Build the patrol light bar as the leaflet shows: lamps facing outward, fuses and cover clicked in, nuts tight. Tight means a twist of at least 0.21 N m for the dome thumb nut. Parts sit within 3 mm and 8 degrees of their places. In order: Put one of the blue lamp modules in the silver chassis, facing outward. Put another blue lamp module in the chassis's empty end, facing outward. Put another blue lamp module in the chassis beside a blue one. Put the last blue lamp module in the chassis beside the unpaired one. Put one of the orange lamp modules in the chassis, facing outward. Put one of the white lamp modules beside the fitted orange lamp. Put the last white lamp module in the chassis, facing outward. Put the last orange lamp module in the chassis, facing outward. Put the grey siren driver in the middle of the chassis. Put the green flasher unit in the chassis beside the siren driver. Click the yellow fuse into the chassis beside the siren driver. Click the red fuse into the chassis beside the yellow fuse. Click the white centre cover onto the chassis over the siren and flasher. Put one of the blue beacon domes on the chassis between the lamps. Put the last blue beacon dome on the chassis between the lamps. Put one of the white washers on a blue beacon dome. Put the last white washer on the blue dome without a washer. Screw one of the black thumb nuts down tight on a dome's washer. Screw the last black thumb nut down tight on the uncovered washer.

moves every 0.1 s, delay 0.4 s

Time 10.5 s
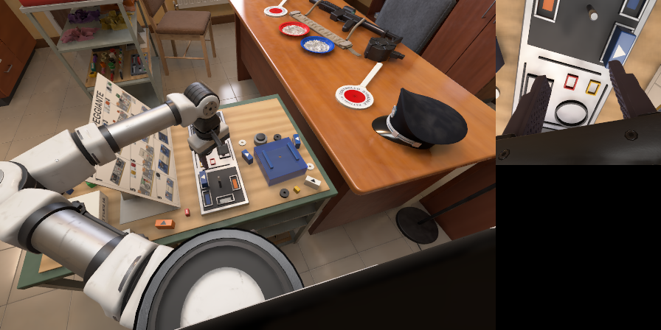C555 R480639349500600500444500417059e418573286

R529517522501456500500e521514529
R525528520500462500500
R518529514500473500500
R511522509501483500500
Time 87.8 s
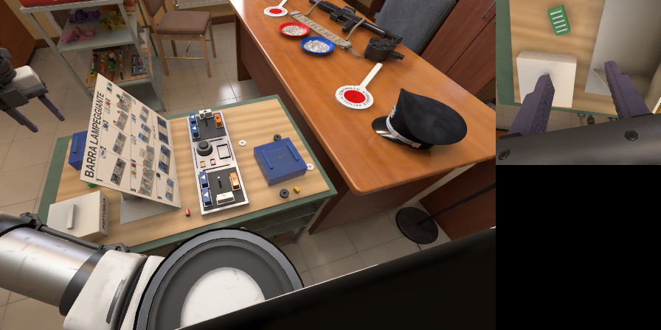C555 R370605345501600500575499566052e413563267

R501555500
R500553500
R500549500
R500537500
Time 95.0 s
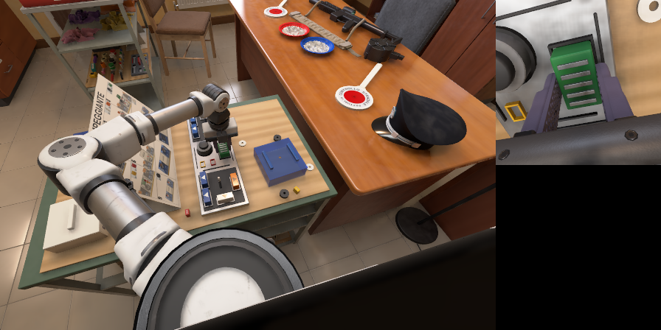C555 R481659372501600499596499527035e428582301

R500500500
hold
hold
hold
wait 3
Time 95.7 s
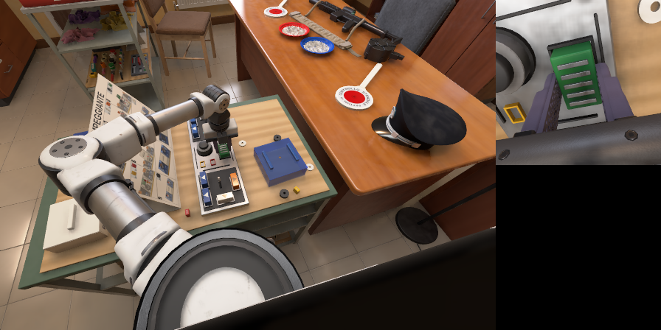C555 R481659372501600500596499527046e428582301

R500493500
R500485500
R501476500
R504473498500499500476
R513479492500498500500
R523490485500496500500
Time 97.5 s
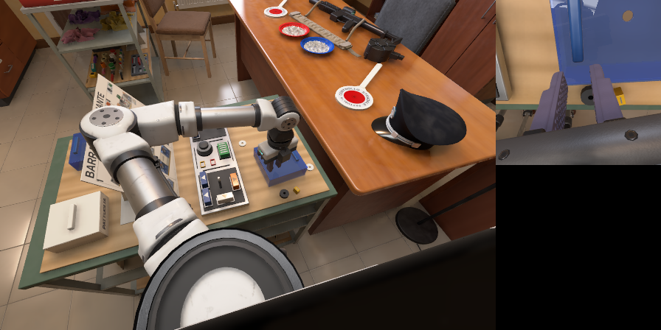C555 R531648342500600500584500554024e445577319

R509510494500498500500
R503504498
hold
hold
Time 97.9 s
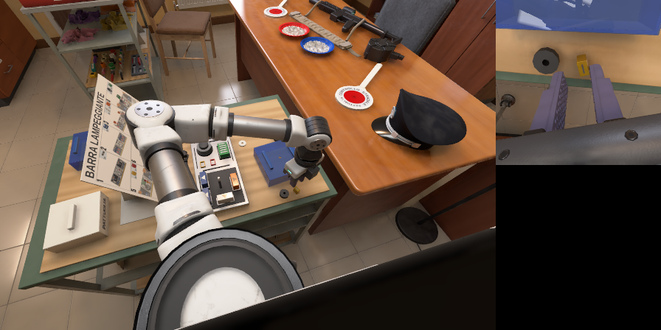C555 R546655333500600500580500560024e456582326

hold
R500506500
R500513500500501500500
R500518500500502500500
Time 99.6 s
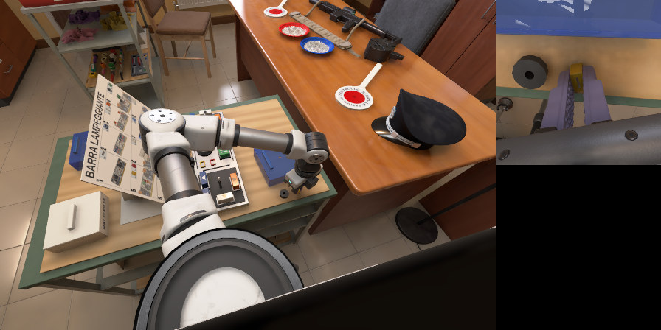C555 R546665333500600500581500559011e458587326

R482463506500502500500
R470471509499504500500
R454484513499506500500
R444494516500507500500
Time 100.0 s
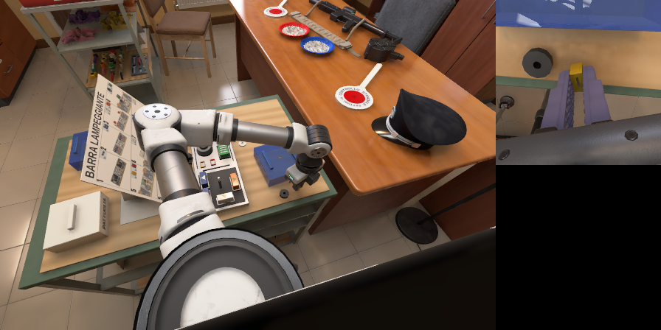C555 R545654333500600500581500559011e456581325

R438499518500507500500
R437500519500508500500
R437500519500508500500e464498459
R436500519500508501500
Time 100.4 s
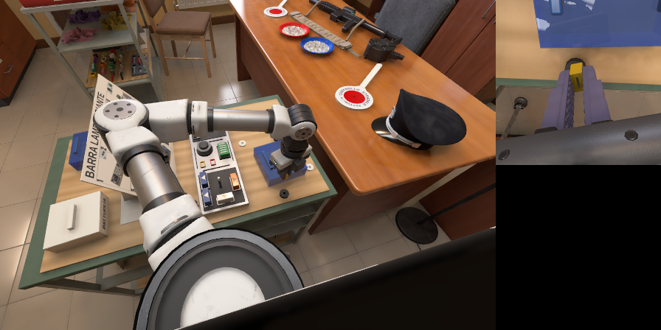C555 R528646338501600500585500552011e441575315

R436500519500508501500
R437500519500508500500
R437501518500508500500
R439504518500507501500
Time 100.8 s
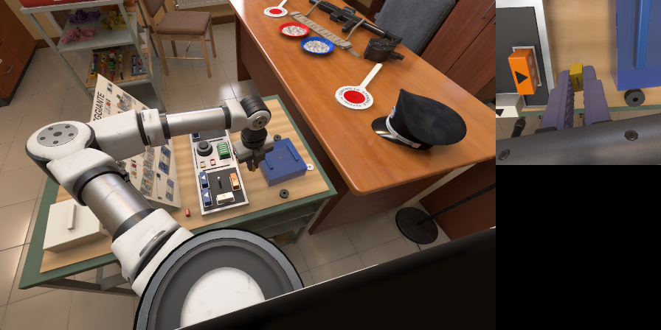C555 R505646345501600500590499544011e428574302

R448512515501506501500
R459521512501505500500
R474522508500504500500
R486518504
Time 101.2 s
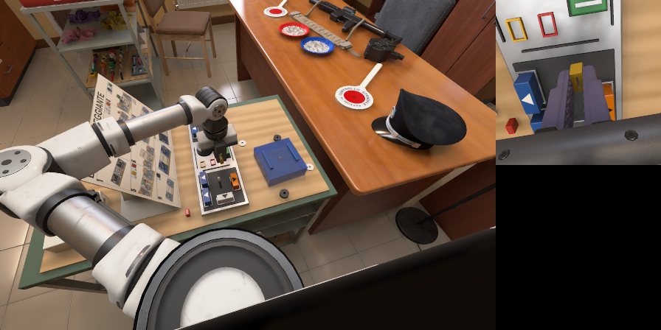C555 R478646353501600500594499533011e419573287

R495510502
hold
R500500500
hold
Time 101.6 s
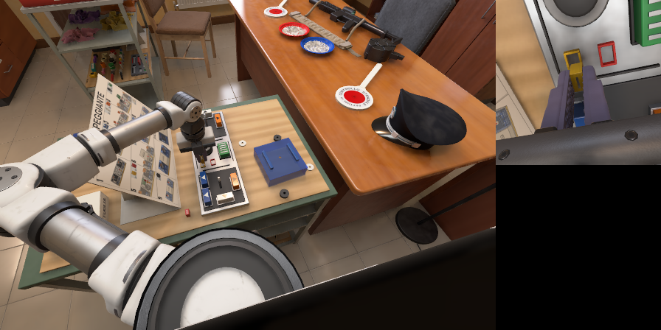C555 R463655357501600500596499527011e416576282

hold
R500502500
R500503500
R500506500
R500507500
R500508500
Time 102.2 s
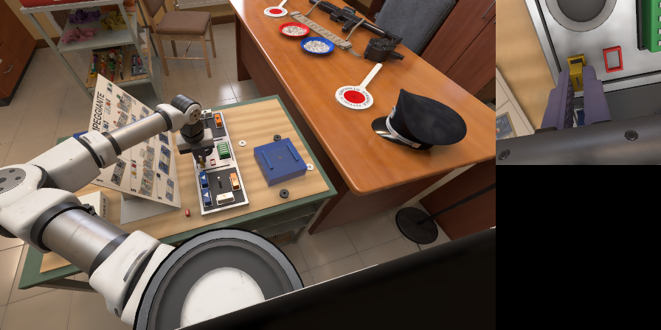C555 R462656357500600500596500527011e416577282

R500509500
R500511500
R500512500500500500500
R500511500
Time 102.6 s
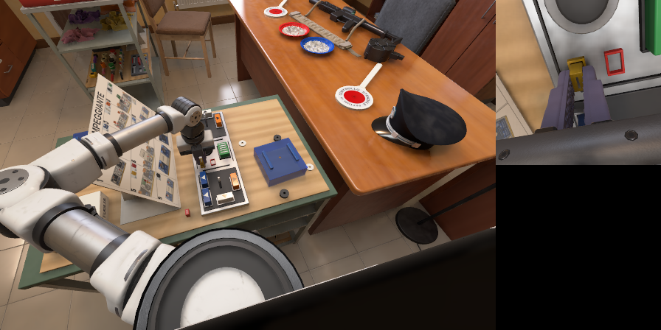C555 R462658357500600500596500527011e416578282

R500507500
R500503500
R500499500
hold
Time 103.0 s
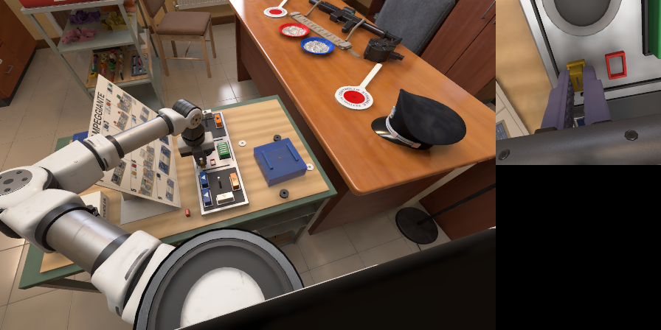C555 R462660358500600500596500527011e416579282

hold
R500499500500500500513
R500500500
hold
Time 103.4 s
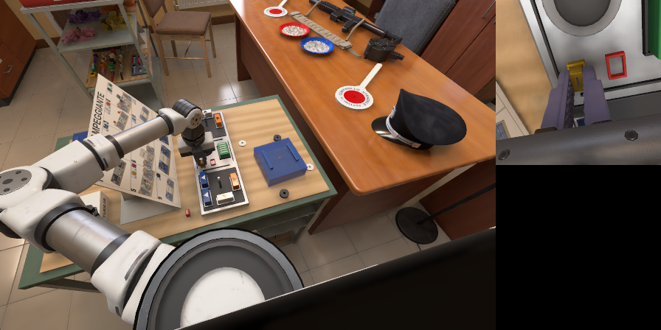C555 R462659357500600500596500527011e417579282

hold
hold
hold
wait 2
R501493500500500500504
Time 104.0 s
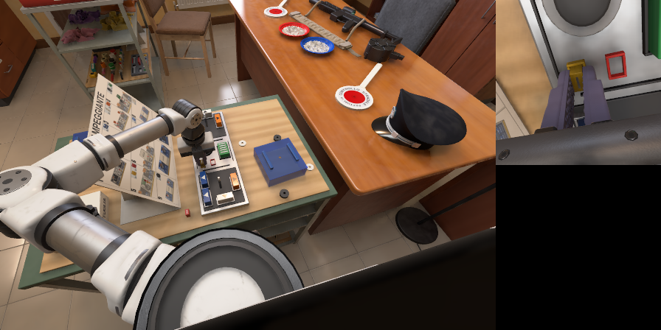C555 R462659357500600500596500527024e416579282

R501485500e499496498
R500477499
R499475496
R497482487
R496491475
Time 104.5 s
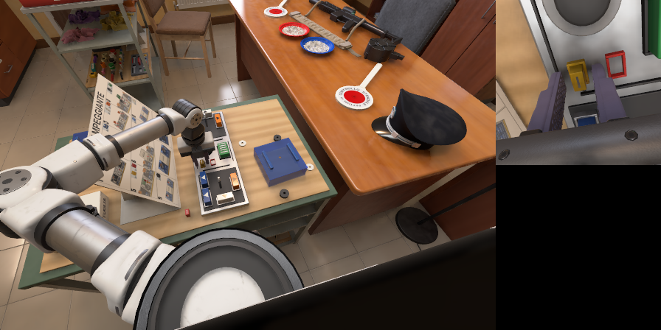C555 R463658357500600500596500527028e416578282

R493497460
R492499448
R490501439
R490502437
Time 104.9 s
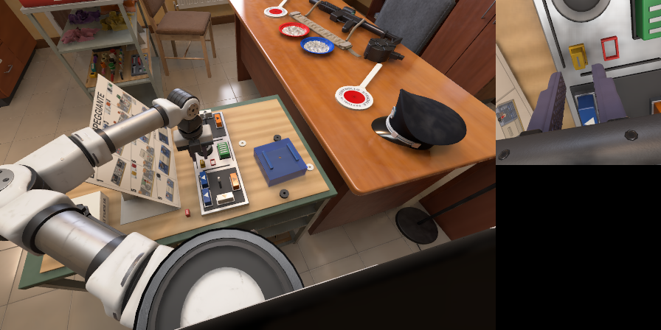C555 R462650355500600500596500527028e415574279

R491507442
R493512450e499504450
R495516464e500507463
R497515478
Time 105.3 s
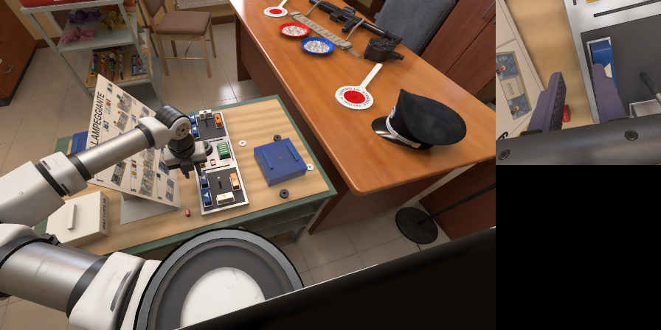C555 R458649332500600501596500527028e410571254

R498510490
hold
hold
hold
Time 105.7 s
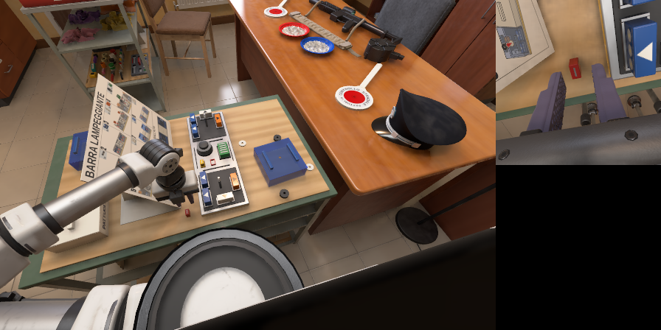C555 R456653314500600501596500527028e410572239

R500507500
R500514500
R500518501500501500500
R500517501
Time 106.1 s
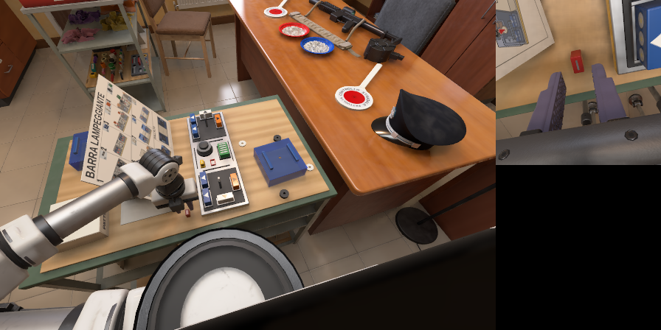C555 R455656312500600500596500527028e410573237

R500513500
R499509500500500500472
R500505500
R500503500
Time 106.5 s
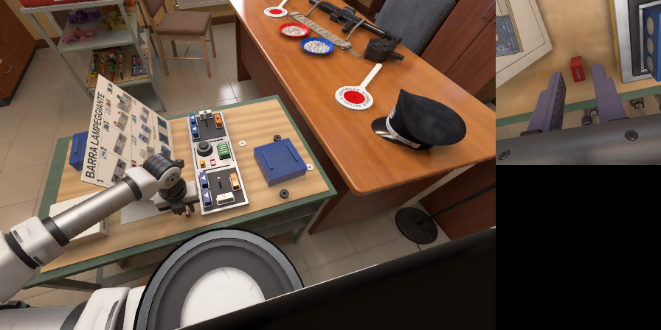C555 R455663312500600500597500526028e410576239

hold
hold
hold
R500493500
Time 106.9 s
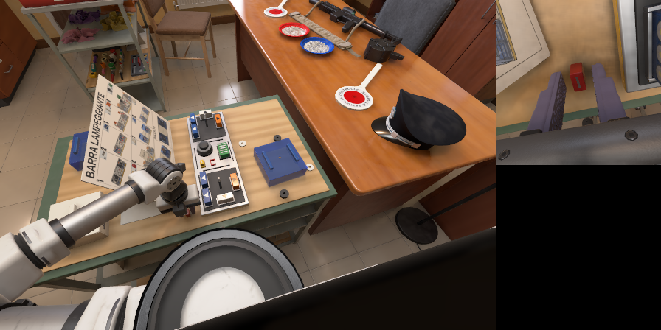C555 R455665312500600500597500526019e410578239

R500483501
R502469507
R505459515
R510461529
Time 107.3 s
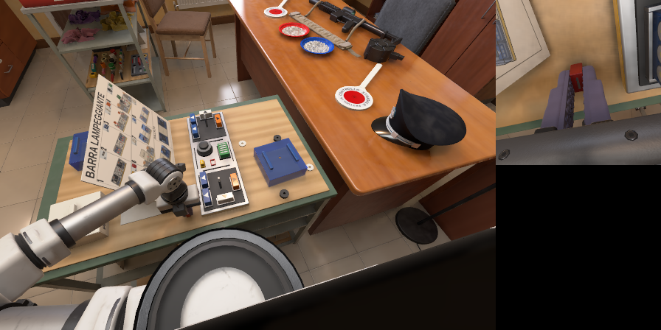C555 R455665312500600500597500526011e410578239

R515471543
R520485556
R522495563
R522500564
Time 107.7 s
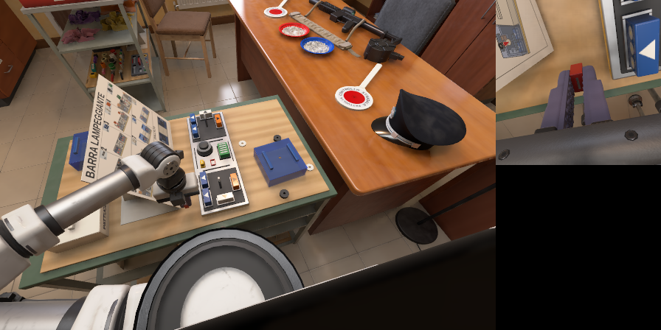C555 R457650318500600500597500526011e409570244

R521503561501499500500
R517513550
R513523538
R507526522
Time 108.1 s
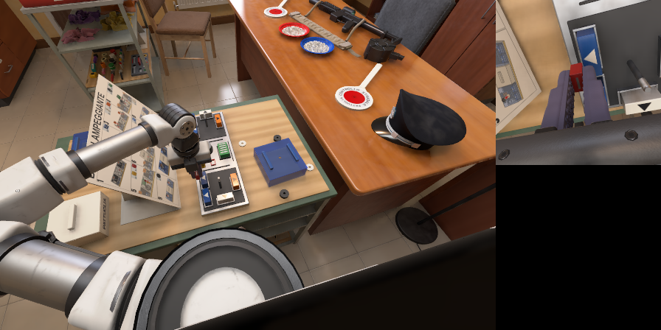C555 R466646343500600499597500526011e413570271

R503521510
R500512503
hold
hold
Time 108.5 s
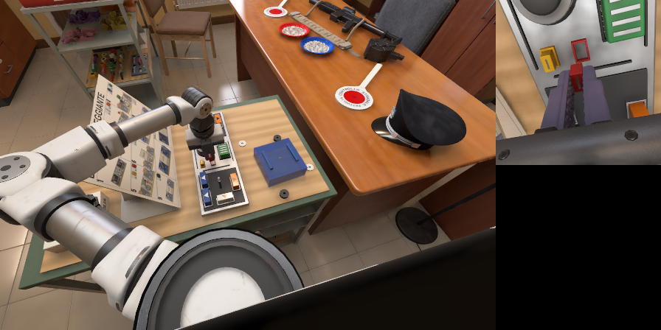C555 R471652359501600500596499527011e418574286

hold
R500502499
R500504499
R500506500
R500507500
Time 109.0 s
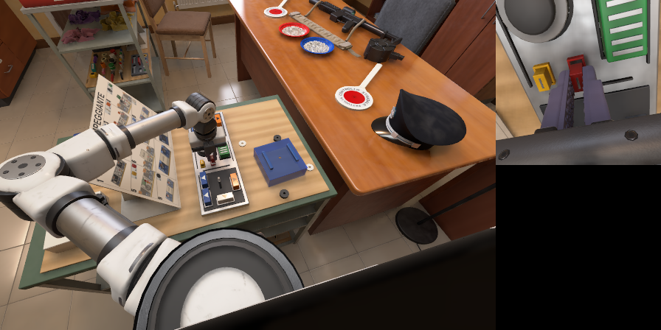C555 R472656360500600500596499527011e419577288

R500508500
R500509500
R500511500
R500512500
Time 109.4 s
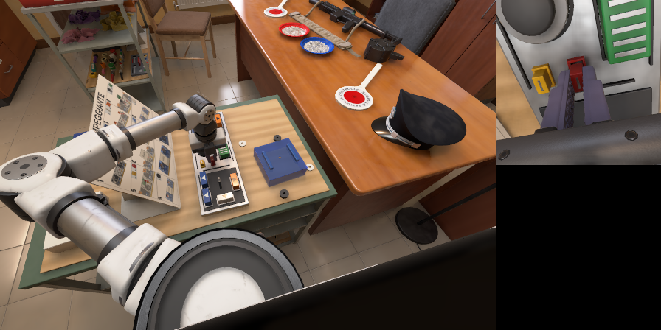C555 R472658360500600500596500527011e420578289

R500511500
hold
R500504500
R500500500
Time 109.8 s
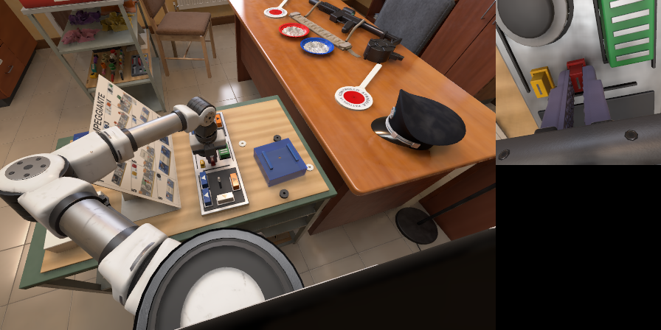C555 R471660360500600500596500527011e420579289

R500499500
hold
R500499500
hold
R500499500500500500513
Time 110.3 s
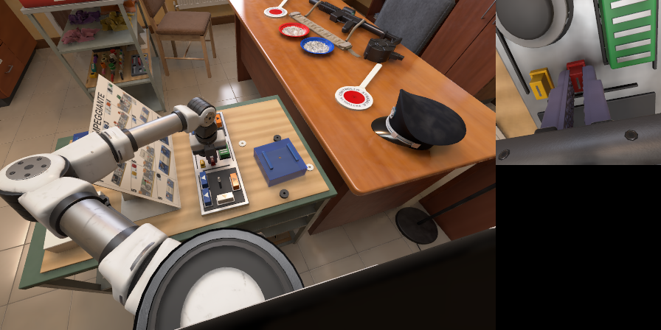C555 R472660360500600500596500527011e420579289

hold
R500500500
hold
hold
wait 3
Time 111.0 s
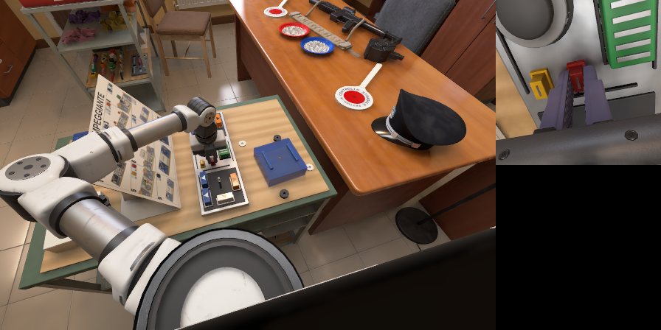C555 R471660360500600500596500527024e420579289

R500493500500500500506e498500500
R500483500
R499469499
R496457498
R486449493
R475447486
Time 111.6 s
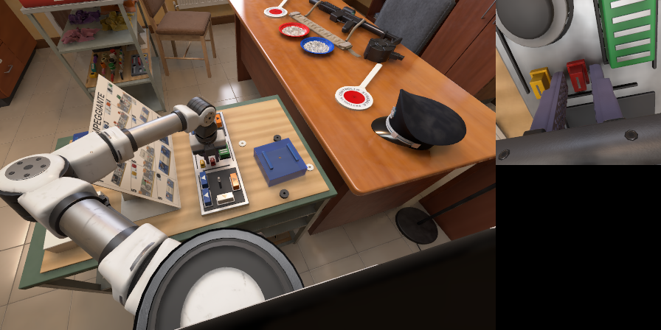C555 R472658360500600500596500527024e419578288

R461446478499499500500
R450446472e486477450
R442447468500498500500e488479443
R440447466
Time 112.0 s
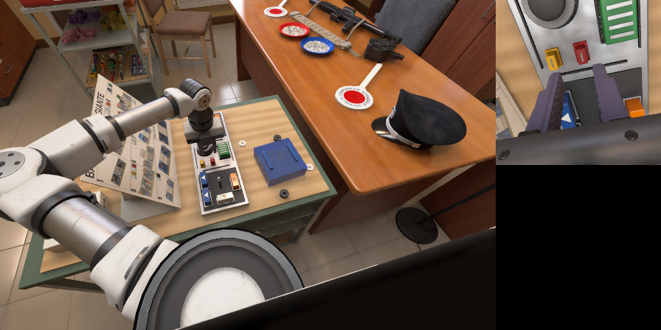C555 R468640358500600501596500527030e417567281

R440446466499498500500
R440447466
R439453466499499500500
R439460466500499500500
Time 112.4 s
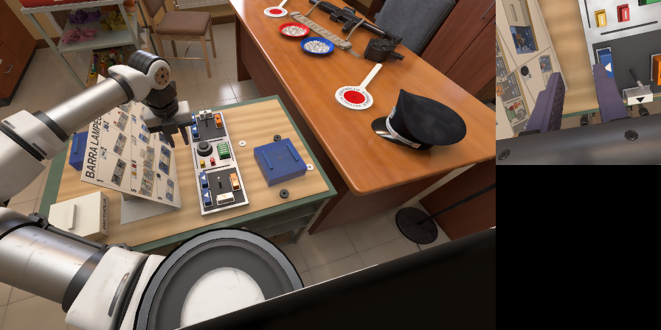C555 R447617346500600501596499529030e412558259

R439475466500498500500
R439490466
R440508467499498500500
R440522467
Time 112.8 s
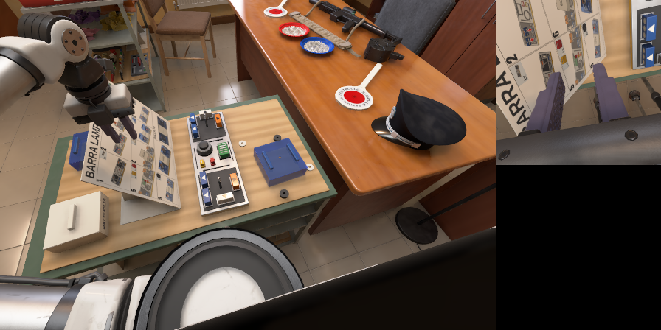C555 R425598333500600501595500530030e413552244

R441538468
R445548469500499501500
R456554475500498501500
R467555482
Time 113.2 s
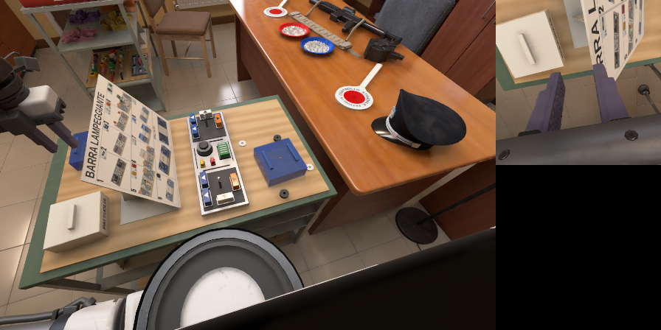C555 R397594317501600501595499532030e414554229

R481555490e498532494
R492555496
R499553500
R500549501
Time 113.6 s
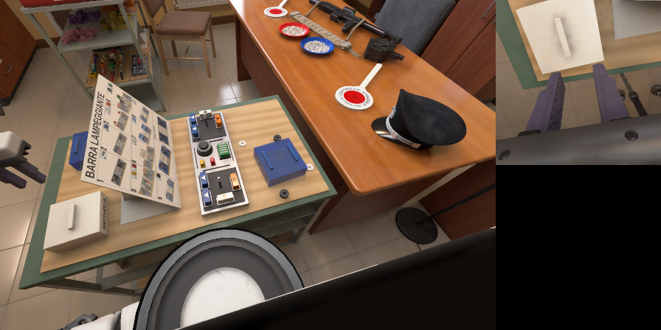C555 R377614306501600501594499534030e413566223

R500537501
R500524500
R501511500
hold
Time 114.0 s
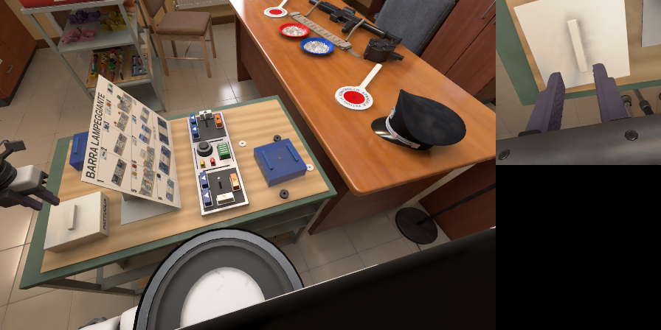C555 R373636304500600501594499534030e413578222

R500500500
hold
R500501500e499504500
R500507500
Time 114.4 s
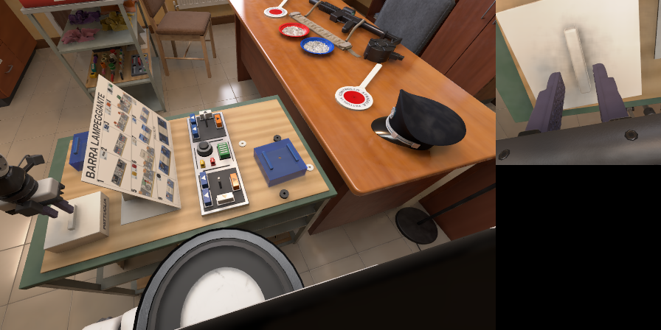C555 R373645304500600501594500534030e413581222

R501513500
R500516500
R500518500
R500515500
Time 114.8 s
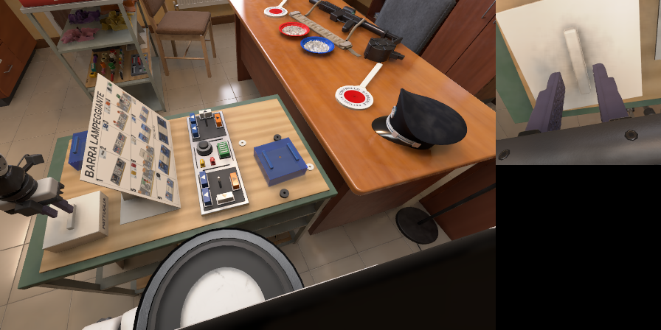C555 R373644304500600501594500534030e413580222

R500510500500500500470
R500506500
R500503500
hold
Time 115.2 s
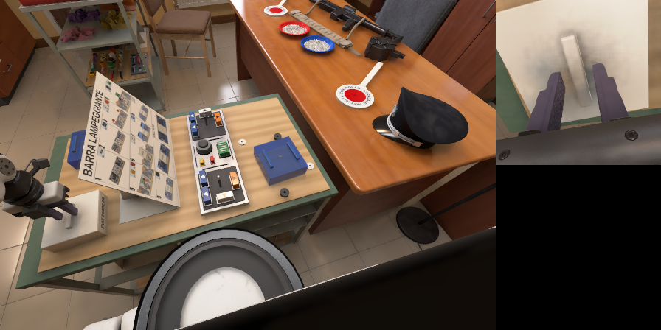C555 R373650304500600501594500534030e413583223

hold
hold
R500493500
R500484500
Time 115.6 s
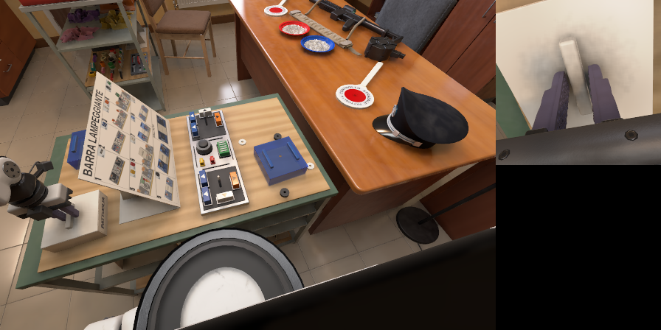C555 R373652304500600501594500535014e413584223

R500469500
R500456500
R500448500
R500446500
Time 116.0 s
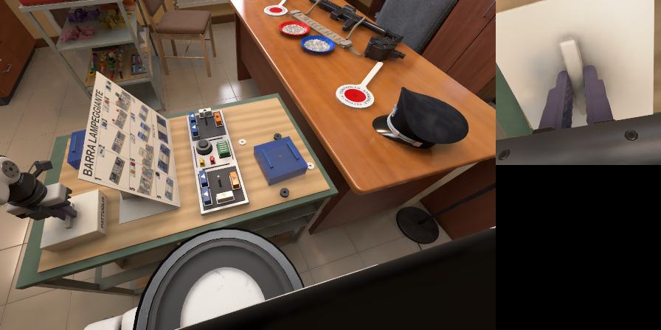C555 R373649304500600501594500535013e413582222

R500446500
R500446500
R500447501e501477505
R500447501
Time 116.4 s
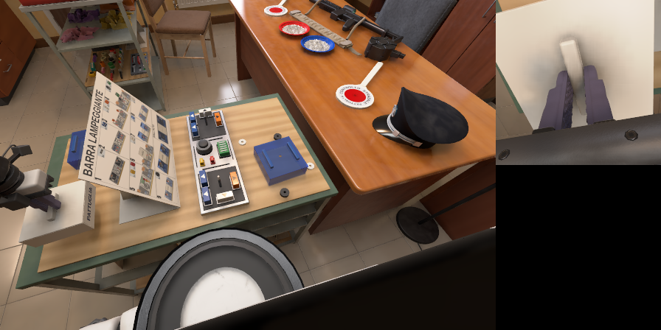C555 R373630304500600501594500534013e413572222

R502447501
R506446503
R515446509
R527449516
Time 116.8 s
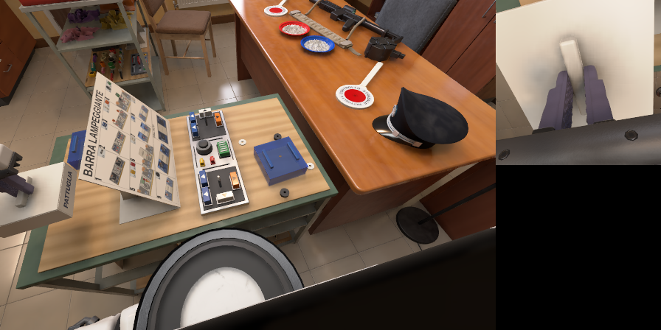C555 R373608304500600501594500534013e413562224

R541458525500501500500
R551468531500502500500
R556482534
R558493535500502500500
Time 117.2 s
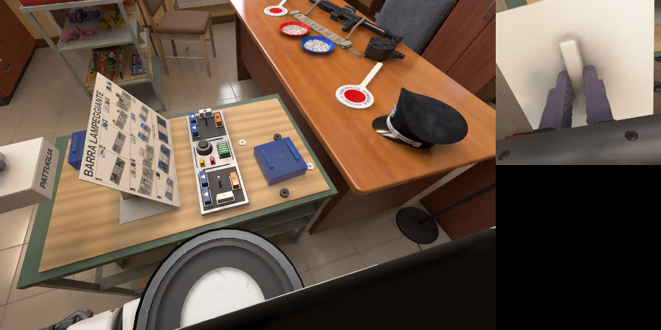C555 R379586308500600501594500534013e415551227

R559499535
R559500535500502499500
R558503535500502499500
R558507536
